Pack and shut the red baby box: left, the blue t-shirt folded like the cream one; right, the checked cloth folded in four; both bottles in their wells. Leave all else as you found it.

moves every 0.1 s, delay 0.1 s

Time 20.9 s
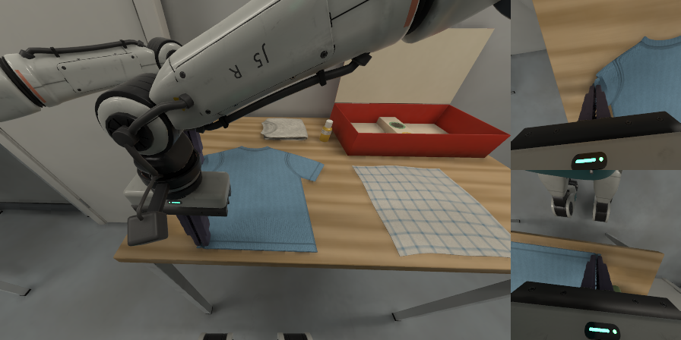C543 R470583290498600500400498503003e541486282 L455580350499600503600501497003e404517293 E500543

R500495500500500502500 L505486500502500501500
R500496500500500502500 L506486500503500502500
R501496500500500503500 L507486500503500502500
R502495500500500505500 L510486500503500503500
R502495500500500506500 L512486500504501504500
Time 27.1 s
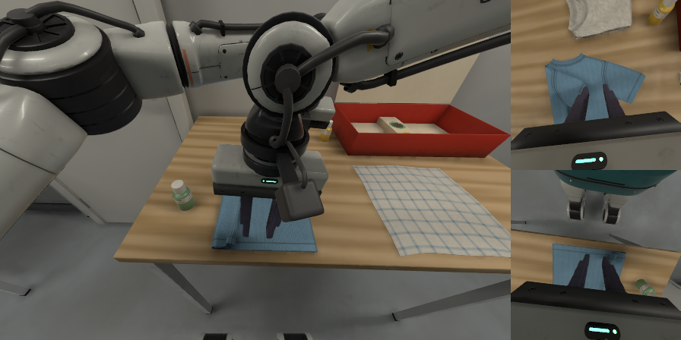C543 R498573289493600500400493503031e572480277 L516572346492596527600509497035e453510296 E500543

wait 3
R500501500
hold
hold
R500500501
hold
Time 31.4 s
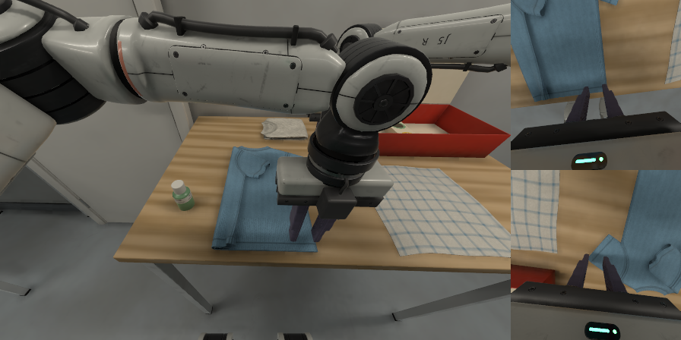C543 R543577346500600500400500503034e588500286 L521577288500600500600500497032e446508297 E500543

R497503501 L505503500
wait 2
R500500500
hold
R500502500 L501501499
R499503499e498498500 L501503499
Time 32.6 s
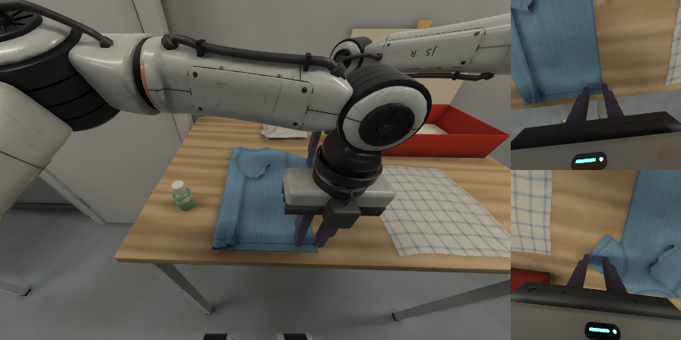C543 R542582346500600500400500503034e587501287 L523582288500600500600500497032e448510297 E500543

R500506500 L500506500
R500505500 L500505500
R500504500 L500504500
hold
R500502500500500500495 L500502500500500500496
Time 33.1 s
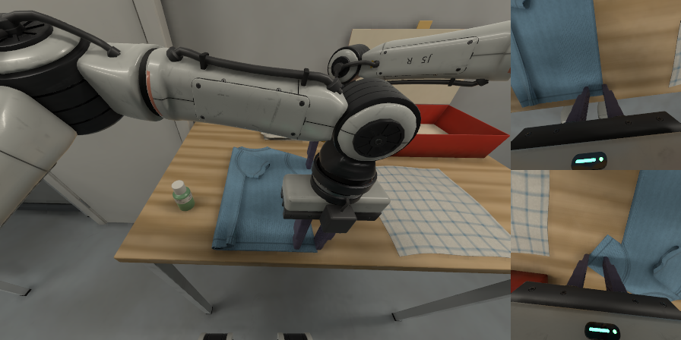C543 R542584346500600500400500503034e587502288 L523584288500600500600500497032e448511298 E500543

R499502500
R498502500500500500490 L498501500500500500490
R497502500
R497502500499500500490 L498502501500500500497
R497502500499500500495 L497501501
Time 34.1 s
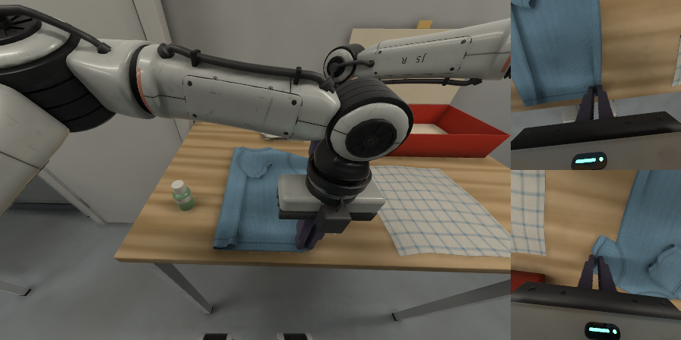C543 R540584346500600500400500503010e586502288 L521584288500600501600500497009e446510298 E500543

R496502500 L497502501
R497502500499500500495 L497501500
R497502500 L496501500
R497502500
hold
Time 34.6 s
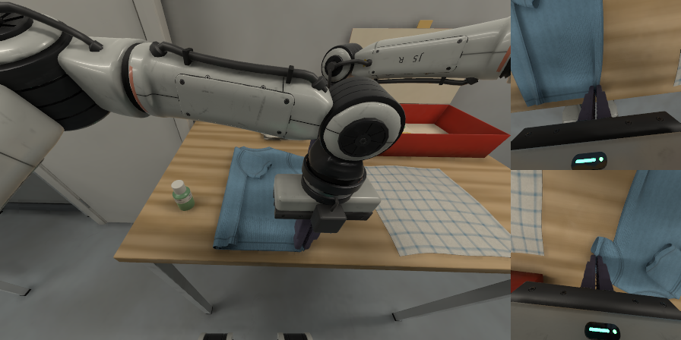C543 R539584346500600500400500504003e585502289 L519584288500600501600500497005e445510298 E500543

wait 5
R499502499
Re506511503
Re510519505
Re509520505 L499502501
Re508520504
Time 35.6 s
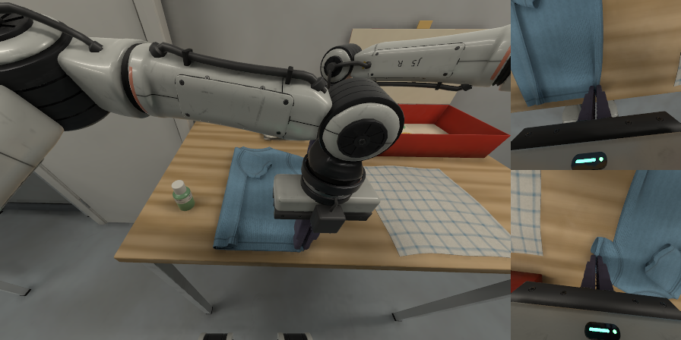C543 R538584346500600500400500503003e588509290 L519584288500600501600500497005e445510298 E500543

Re507521504
R500500500e505517503 L499501500
R500496500501500499500 L499499500500500500500
R499492501502500499500 L499498500500500499500
R497488501502499499500 L499497500500500498500
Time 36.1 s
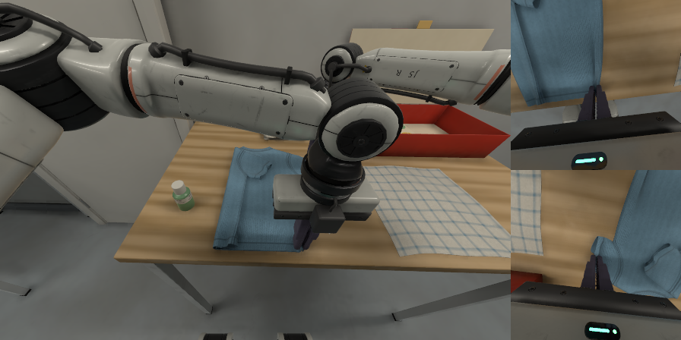C543 R538583346500600501400500504003e590514291 L519584288500600501600500497005e444510298 E500543

R496487500502499499500 L499496501500500498500
R495486500502500499500 L499495501499500498500
R494485500502500498500 L499495500500500497500
R493486501502500498500 L499495500500500497500
R492486501503500498500 L499494500500500497500
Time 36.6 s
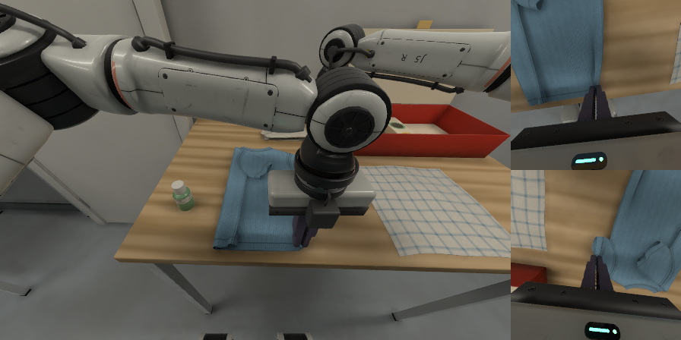C543 R536575346503600505400503503003e588510291 L518581288505600501600495497005e440509298 E500543

R490486500504500497500 L498494500500500495500
R487485500504500496500 L496495500500500494500
R484486501504499495500 L495495500499500494500
R482488501504499494500 L495495500499500493500
R480490500504500494500 L495496500500500493500
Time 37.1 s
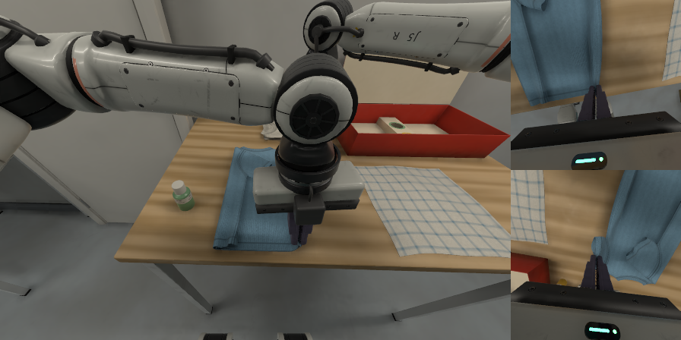C543 R529568347510599512401510503003e579504292 L517578288515599500599485497005e431511298 E500543

R479492500504500495500 L494497500500500492500
R480494501504499495500 L493497500499500491500
R479496501504499495500 L493497500499500491500
R478497501504499495500 L493498500500500491500
R479499501504499494500 L493500500500500491500
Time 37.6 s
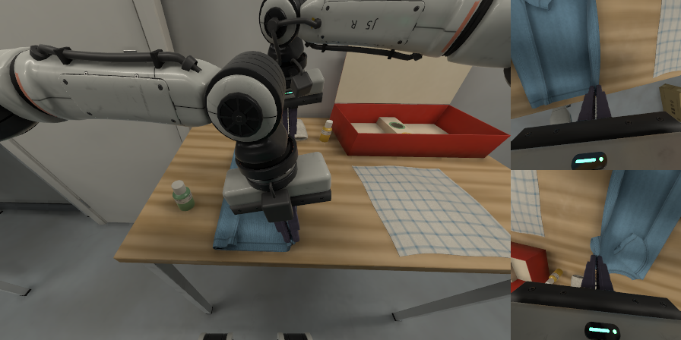C543 R517564347520596520402520503003e566501293 L513576288531595499595469498005e416515297 E500543

R479502501504499494500 L494501500500500492500
R478505500503499495500 L494501500499500492500
R479508500503499495500 L495501500499500492500
R480509501503499494500 L495502500500500493500
R482510500503499495500 L496502500500500493500
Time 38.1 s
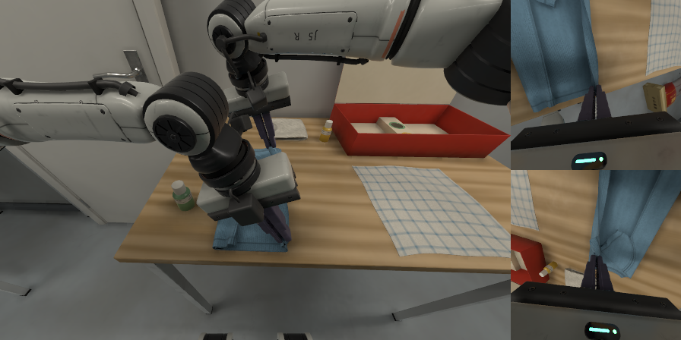C543 R505566347530592526405530503003e550502294 L510577288546589499589454498005e403522294 E500543

R485510500503499496500 L496502500500500493500
R487510501503499496500 L496503500500500493500e482509491
R488511501502499496500 L496502501500500494500
R489511501501499497500 L497503500499500495500
R490511500501499497500 L498503500500500495500
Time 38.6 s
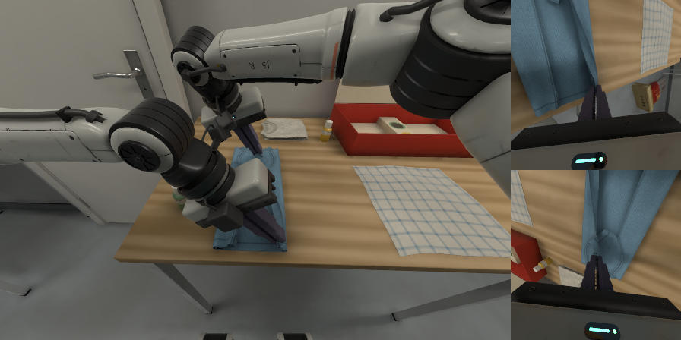C543 R497572348537588530407538503003e539506294 L508578289557582499582443498005e394528290 E500543

R492511500502499497500 L498503500500500495500
R493510500502499498500 L498502500500500495500
R494509500501499498500 L498502500500500496500
R496507500 L499502500500500497500
R498504500501500499500 L499501500
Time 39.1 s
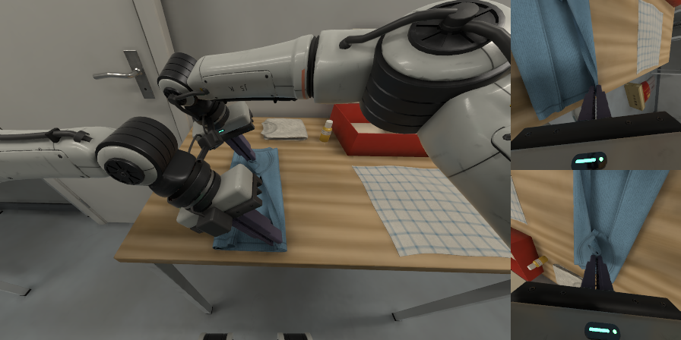C543 R493577348540585533409542502003e533510294 L507579288564577499577436498005e388533286 E500543

hold
hold
hold
R500500500499500501510 L500500500500500502496
R499500500499500502506 L500500500500500504504
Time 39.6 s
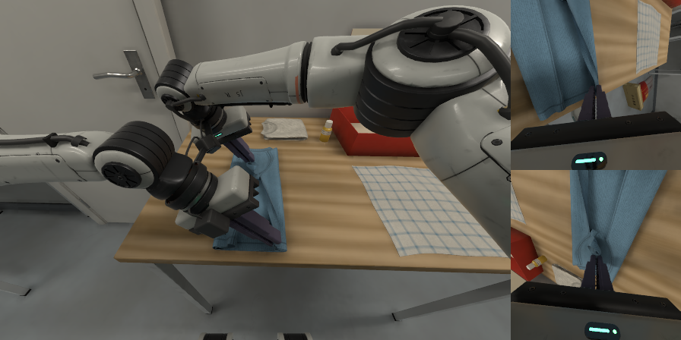C543 R493578348540585533409542503003e534510294 L506580288564577499577436498005e389532287 E500543

R499500500499501502500 L500500500500500505500
R499500500499501503507 L498500500500500506509
R498500500499500503500e504496499 L498500500500500507500
R497500500499500504513 L498500501500500507507
R496500500499500504500 L497500500500500508500
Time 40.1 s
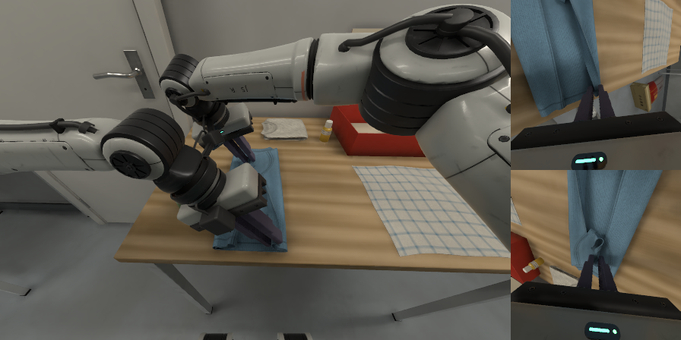C543 R492578348536588531407537503022e535509294 L506580289555584499584445498020e394527290 E500543

R496500501499501504505 L496500500500500508504
R495501500499501505500 L496500500500500509500
R495501500499500505500 L496500500500500509500
R495500500499500505500 L495501500501500509500
R493501500498500506505 L494501500501500509500
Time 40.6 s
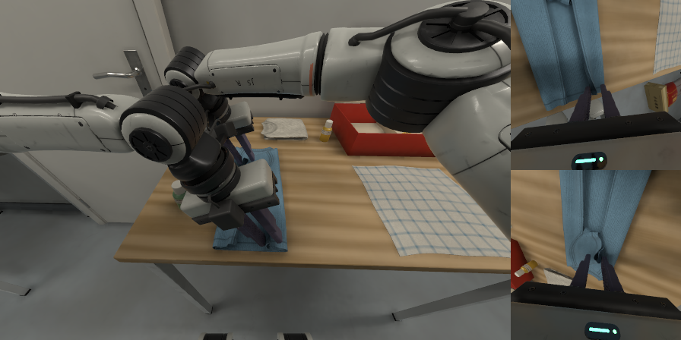C543 R490578348528591529404529503027e538509295 L504579289541591499591459498024e402521293 E500543

R491501500498501506500 L493501500500500510500
R491500500499501506500 L492501501500500510503
R489500500499500505500 L491500500500500508500
R487500500499500504500 L490499500500500506500
R486499500499500504500 L489500500500500505500
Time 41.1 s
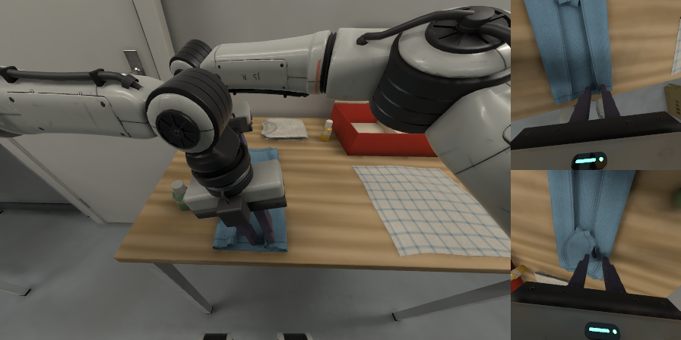C543 R484578348519595526402519503032e538510295 L499580289525597500597475498024e408516295 E500543

R487499499499500503500 L489500500500500505500
R490498499500500503500 L490499501500500505500e501492498
R493497499500500503500 L490497501500500505500
R495493499500500503500 L492494500500501504500
R496491498500500503500 L493491500500501503503
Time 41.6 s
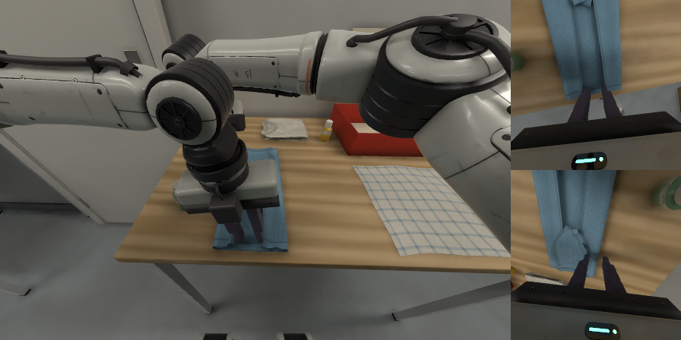C543 R479577347513596525401513503032e536510295 L493579289516599500599484497027e408512294 E500543

R497489497500500502500 L494489500500500503500
R498488498500500502500 L495488500
R498489498 L496489500500500502500
R499491498500500501500 L496491500500500502500
R500495498 L498495500
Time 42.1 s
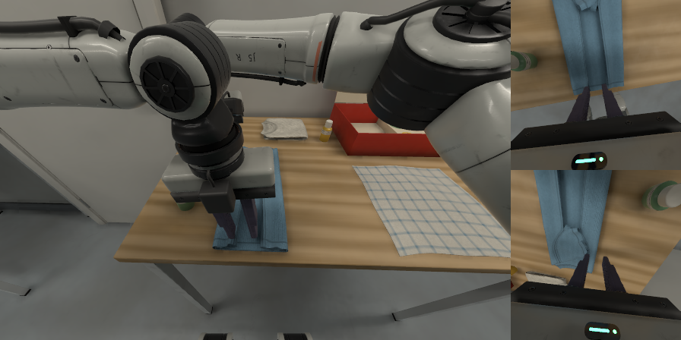C543 R477571346510596526400509503032e538507294 L490573289511599500599489497030e408509292 E500543

L499498500
R500500500
hold
R501500500
R505499500499502501500 L499500501501502500500
R510499500499504502500 L497500501501505500500
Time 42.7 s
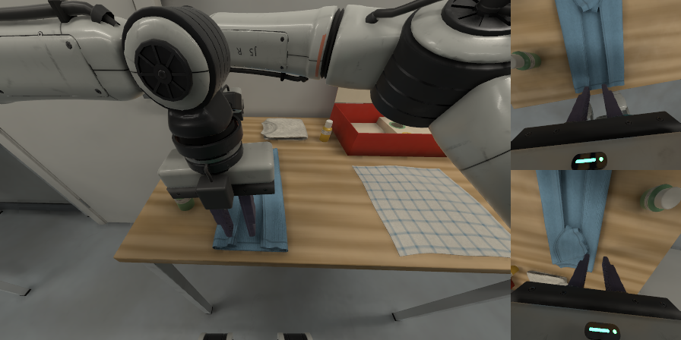C543 R478570346509596525400509503032e539507294 L490572289511599500599489496030e408509292 E500543

R513499499499505503500 L497499501501506500500
R514498498499506503500 L497499501501507500500
R515498497498506503500 L496500501501508500500
R516499496498507503500 L495500501501508499503
R517499496498508503500 L496500501501508499500
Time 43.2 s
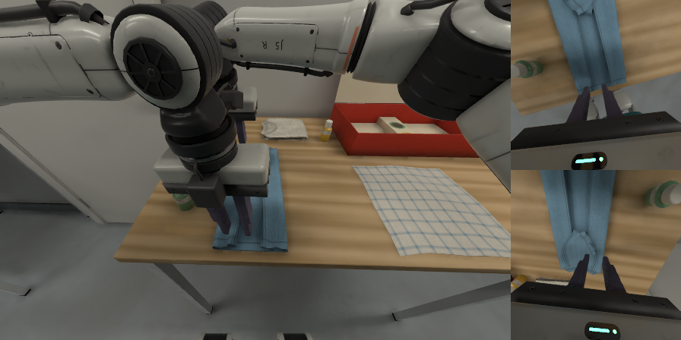C543 R485569345506597522401503514032e549506296 L488572290511599501598489483030e405511292 E500543

R518498495498508504500 L496500500501509500500
R519499493497508504500 L495499501501511500500
R518499492497509504500 L495499501501511499500
R517499491497510504500 L495500501501511499500
R517499490497510505500 L495500500501512500500
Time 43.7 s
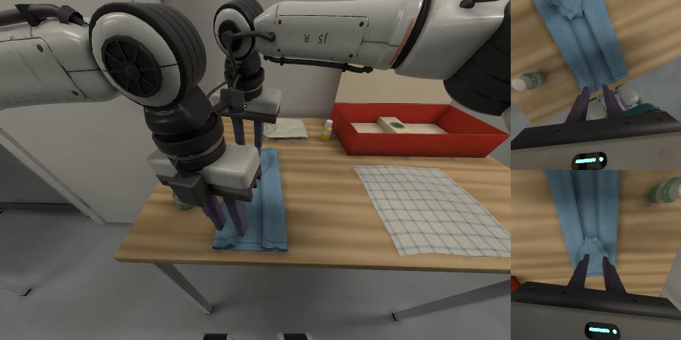C543 R495568341502598518405496530032e562505295 L485571290513599500593488464033e402513291 E500543

R517500489498510505500 L495500500501512500500
R516500488497510505500 L496500501502512499500
R514499486496513505500 L496500501502514499500e494501497
R514500483496515504500e520496493 L495501500502515500500
R514500479496516504500e521495492 L495501499502515500500
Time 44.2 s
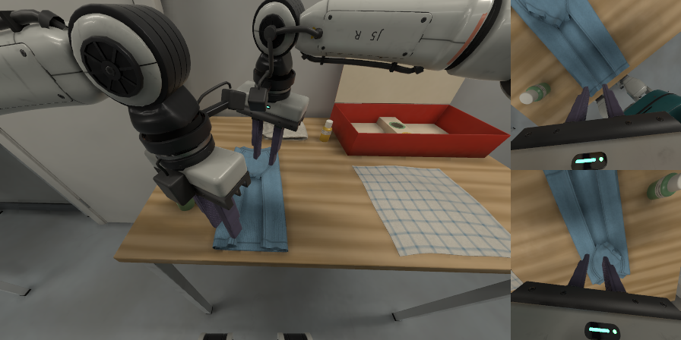C543 R504568334496599513415489551032e576504293 L483571290514599500581488442033e399515290 E500543

R513501476495517505500e523497491 L496501500502516499500
R512501473495517505500 L496502500503516499500
R511501471495516505500 L496503500503516500500
R509501470495516505500 L496502500502516500500
R508502471495517504500 L497502500502516500500
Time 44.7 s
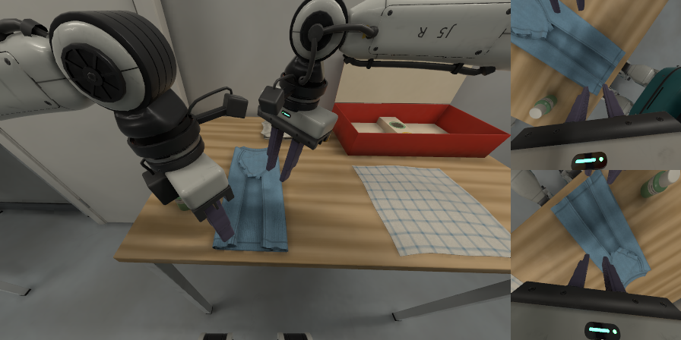C543 R511569320489599507436487576032e589503287 L481572290515599500559491419033e396518289 E500543

R505502473495516504500 L498503500502515500500
R503502475495516504500 L499503499502515499500
R501503478496514503500 L500502500502513499500
R500503480497512501500 L500502500502511500500
R500503482497511501500e503494495 L500503500502510500500
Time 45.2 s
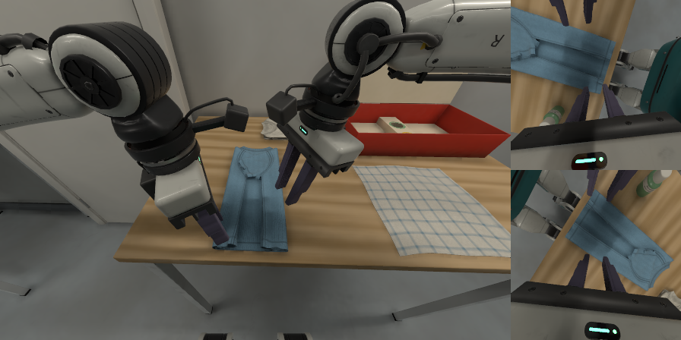C543 R513570306484599504462490592032e596502282 L480574290516599500534494406033e395521289 E500543

R499504483497511501500 L500503500502510500500
R498505484497510500500 L500502500502509500500
R498506485497510501500 L500502500501509500500
R498506486497509501500 L500503500501509500500
R497506488497509501500 L501503500502508500500
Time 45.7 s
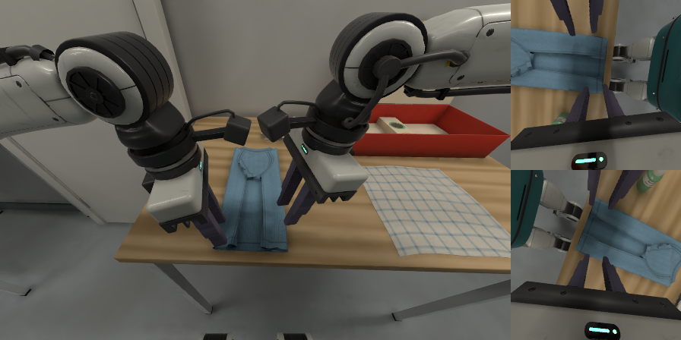C543 R512573297483599502482495598032e597500281 L480575290516599499516497401033e395523290 E500543

R496506489498508500500 L501502500502507500500
R497505489498507500500 L501502500501507500500
R496505491498507501500 L500502500501507500500
R496505492498507501500 L501502500501506500500
R496504493499506500500 L501502500501505500500
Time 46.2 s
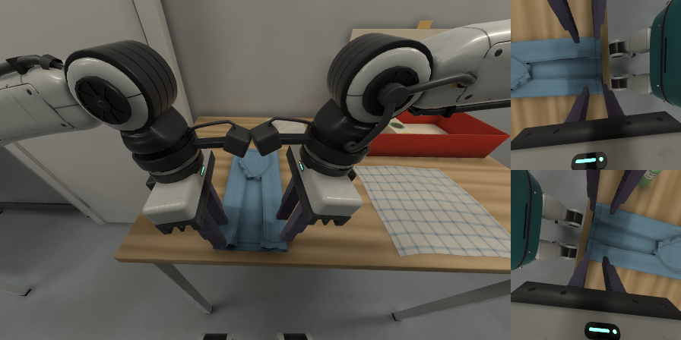C543 R510576291483598501497499600032e595500281 L480577290516599500502500400033e395525290 E500543

R497503494499505500500 L501501500500504500500
R498502497 L500501500500502500500
hold
R500500500
hold
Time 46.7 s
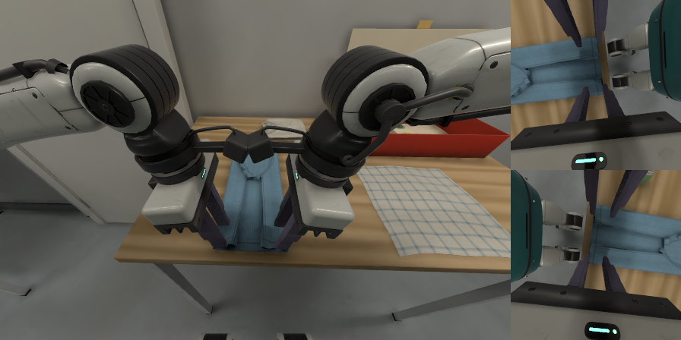C543 R509577289483599501503500600032e594499282 L480577290516599500497500400033e396525291 E500543

R500500500500500500503
R499502500 L500501500
R498504501 L501503501500500500503
R498505501 L502506501
R498506501e497499501 L502507501
R498508501 L501507500
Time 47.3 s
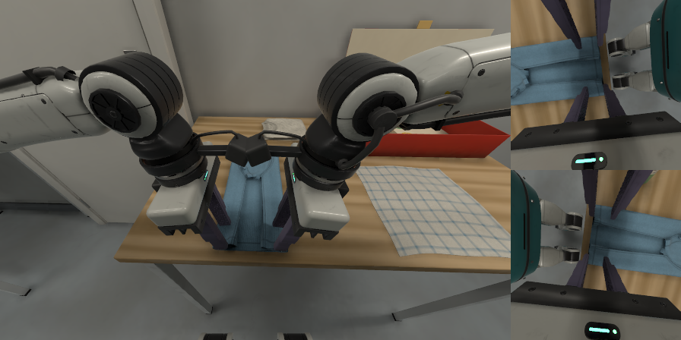C543 R508579289483599501503500600035e593499282 L481579290516599500498500400036e396526291 E500543

R499508501 L500507500
R499507500 L500507501
R500507500 L501507500
R500506500 L500506500
R500505500 L500505500
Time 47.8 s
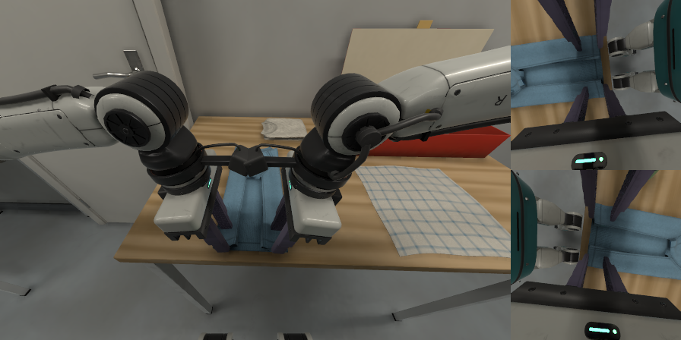C543 R507583290483598501503500600035e592500284 L481583291516599500497500400036e396528291 E500543

hold
R501503500500500500496 L500503500500500500495
R501503501 L500503501
R500503502500500500490 L500503502500500500490
R500503503 L500503503
R500503503500500500495 L500503503500500501495
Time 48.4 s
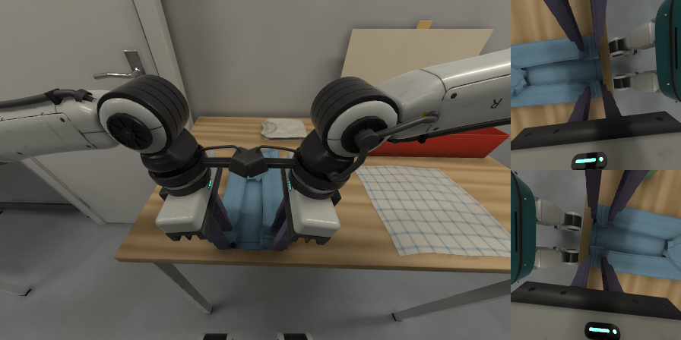C543 R507583290482598501503500600025e592501284 L481583291517599500497500400026e396529291 E500543

R501503504 L499503503
R501503504500500500495 L499503503500500500494
R500503504 L500503504
R500503503500500499494 L500502503500500500495
R501503504 L500503503e498497499
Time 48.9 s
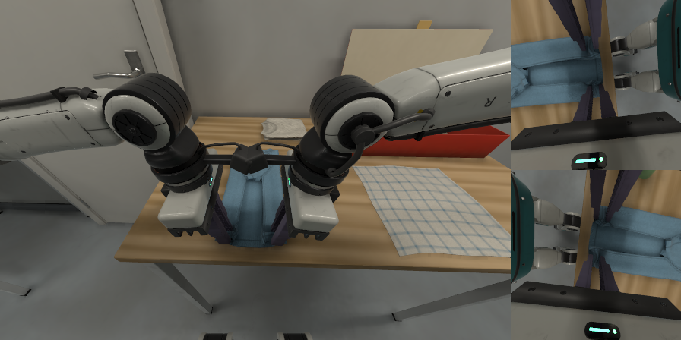C543 R507583292483598501503500600010e592501284 L481583293516599500497500400011e396529291 E500543

R501502504500500500497 L499503503500500500496e499498499
L499502504
R500503503500500500495 L500503504
R500503504 L500503503
L500503503
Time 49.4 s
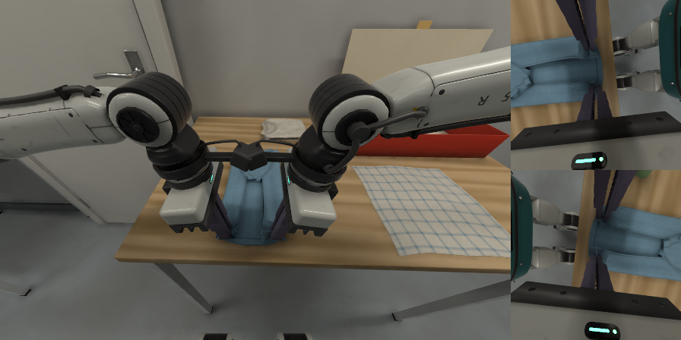C543 R507583293483598500503500600003e592502285 L481583294516599500497500400007e396528291 E500543

hold
hold
R501503502
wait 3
R500499502 L500499502
R500495503 L500495502
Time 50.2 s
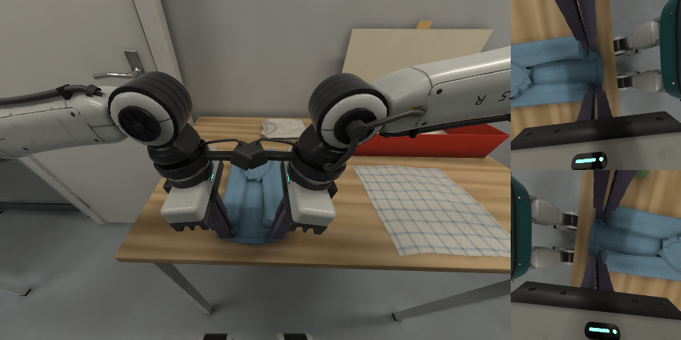C543 R507583293483598500503500600003e592502284 L481583294516599500497500400006e396528291 E500543

R500490503 L500491502
R500487502 L500487503500500500495
R501486503 L500485504
R500485505 L500485504
R500485505 L500486504
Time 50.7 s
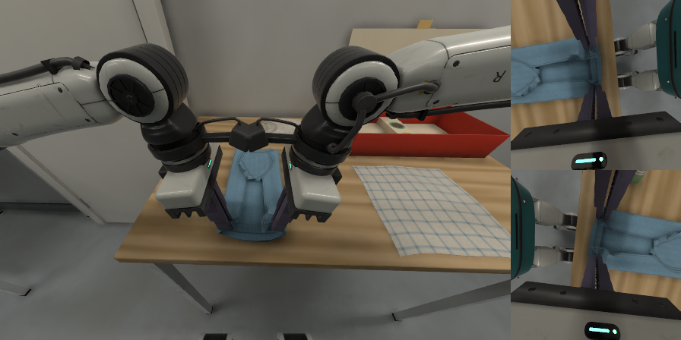C543 R507576295483598500503500600003e593500283 L481576296516599500497500400004e397525291 E500543

R500487504 L500487504
R500490504 L500489504
R500492503e499495497 L500492503
R500496502 L500496502
hold
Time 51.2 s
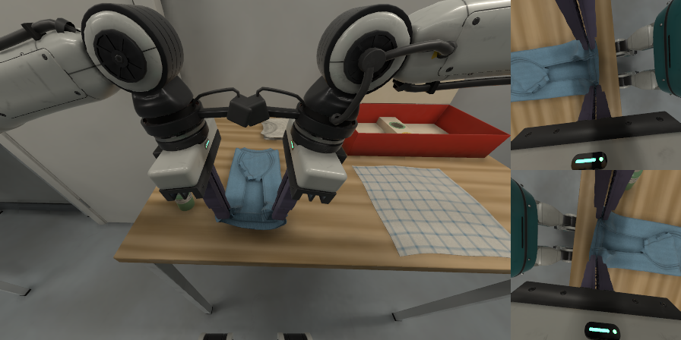C543 R508571297483598500503500600003e593498282 L481571298516599500497500400004e398522291 E500543

hold
hold
hold
R500496503 L501497503
R501492506 L501492506
R501489507 L501489508
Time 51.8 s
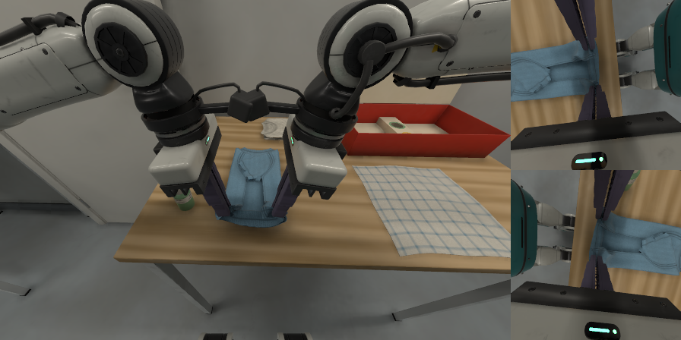C543 R508569298483598500503500600003e593497282 L482569299516599500497500400004e398522291 E500543

R500489508 L501489508
R501489510 L501489510
R501488512 L501488512
R501488513 L501488513
R500488514 L501488514
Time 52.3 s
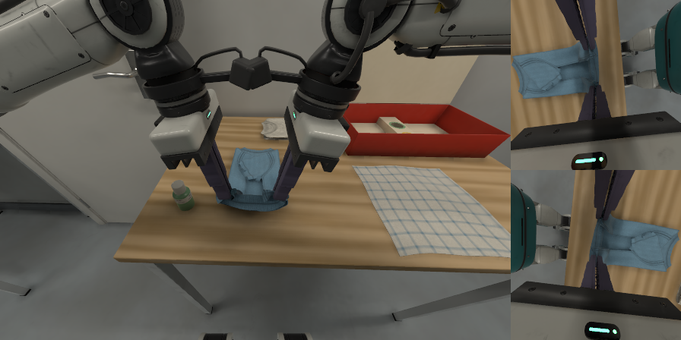C543 R508562304483598500503500600003e592497282 L482562305516599500497500400004e401519292 E500543

R501488516501500500500 L501489516e506492501
R501489518 L501489518501500500500
R501489520 L501489519
R501490521501501500500 L501489521501500500500
R501493522502501500500 L500493522502500500500
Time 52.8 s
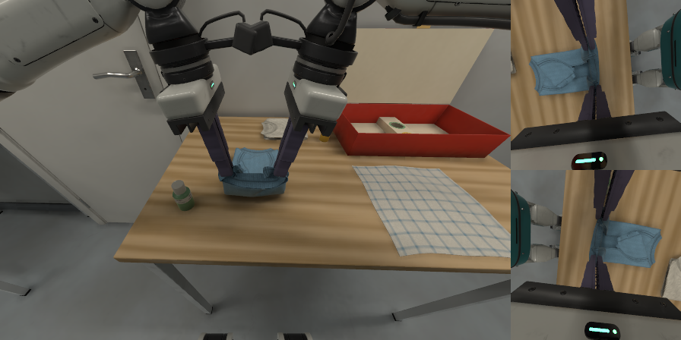C543 R509556314482598501503499600003e589496283 L483556315516599500497501400004e405516293 E500543

R500496523e492498503 L501496523
R501499523502500499500 L501499524502499500500
R501501524503500499500 L501501524502499500500
R501502524 L501502524502500500500
R501502524502501500500 L501503524503500500500
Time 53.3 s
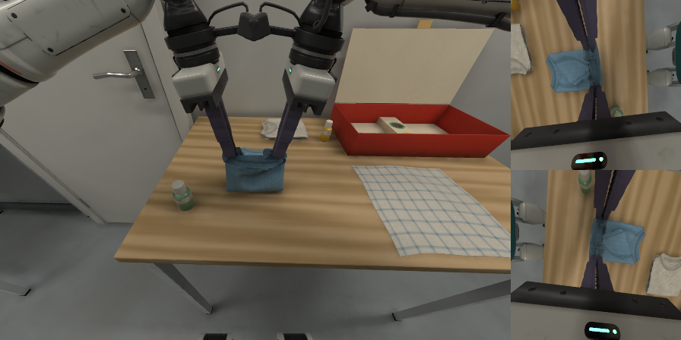C543 R509555327483598504504496600003e584497286 L483555328516599503498504400004e409516295 E500543

R501504523503501500500 L500504523
R501506522 L500506522503500500500
R501509522503500500500 L501509521e505501502
R501512521 L501511521502499500500
R501513519502501500500 L501512519503499500500
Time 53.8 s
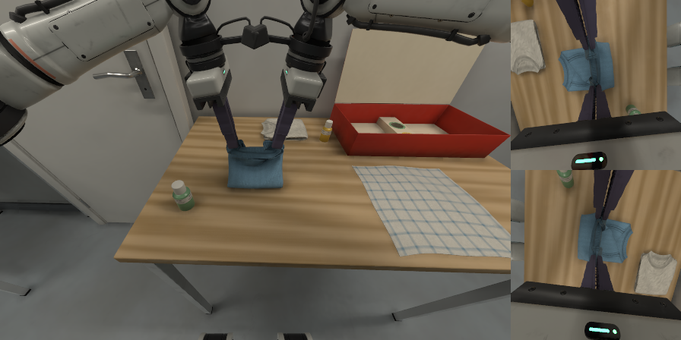C543 R510560340483598508504492600003e581501289 L484560341516598507498507400004e413517297 E500543

R500513518502501500500 L501514518
R500513517503500500500 L501514517502500500500
R501513516 L500513516502500500500
R501512514502501501500 L500512514502500500500
R500512513502501500500 L500512513502500499500
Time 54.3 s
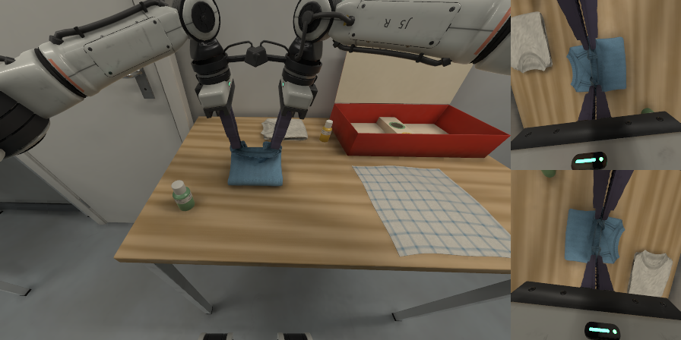C543 R510567349483598512505489599003e579505292 L484567350516598511498511401004e416521299 E500543

R500512511 L501512511
R500512510501500500500 L500512511502499500500
R501512509502500500500 L501511509
R501510509 L501510508501500500500
R500509507 L500510507501500500500
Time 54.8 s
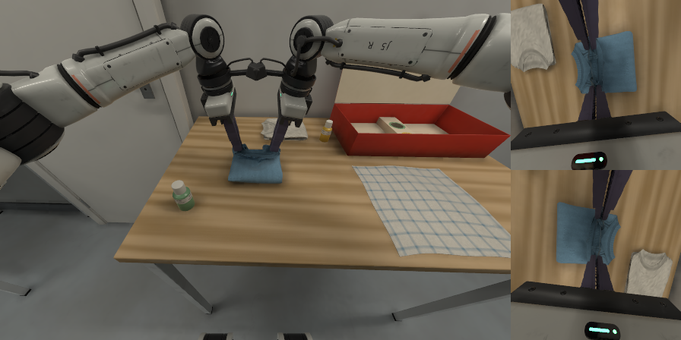C543 R510573354483598514505487599003e577509294 L484573355516598513499513401004e417524300 E500543

R500509506 L500509506501500500500
R500505503501500500500
R500501501 L500501501
hold
hold
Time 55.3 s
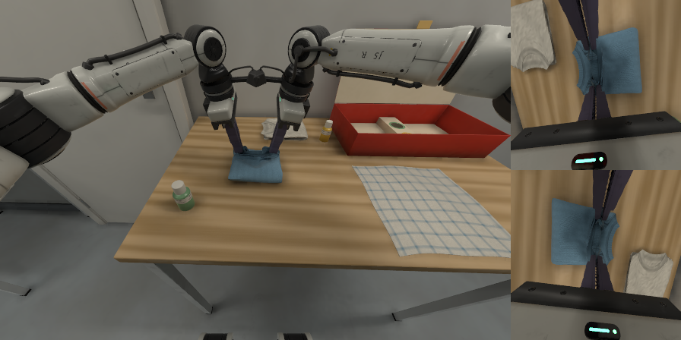C543 R510576356483598515505486599003e577510295 L484576357516598514499514401004e418526300 E500543

R500500501500500500510 L500500501500500500510
R500500501499500500506 L500500501500500500506
L500500501
R500500502500500500512 L500500501499500500508
R500501503 L500501502
R500501503500500500514 L500501503500500500513
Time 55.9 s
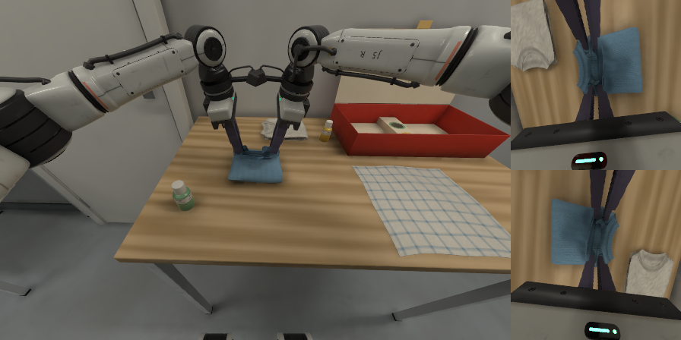C543 R510576357483598514505487599008e576510295 L484576357516598513499513401009e419526300 E500543

R500501504499500500500 L500501504500500500500
R500501504499500500504 L501501505499500500504
R500502505 L501502506
R500502507 L500502506
R500502508 L500502508
